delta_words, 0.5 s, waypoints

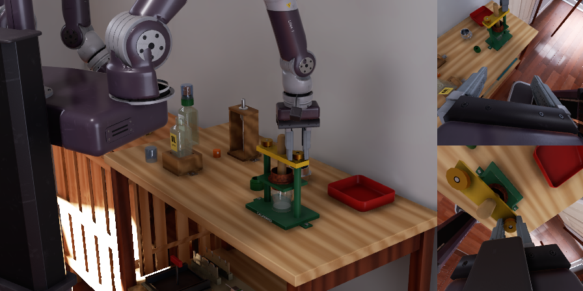R 167 635 1594, 1 100 3, 100 -1 4, 27. L -205 528 1674, 64 73 -23, -40 7 -92, 94. Base. Camera 813, -1 36 93, 100 3 0

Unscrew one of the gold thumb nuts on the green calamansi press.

R left 2 near 4 tipnear 2 ccw 64 tipright 2 close 27 L near 1 tipaway 0 B500500500
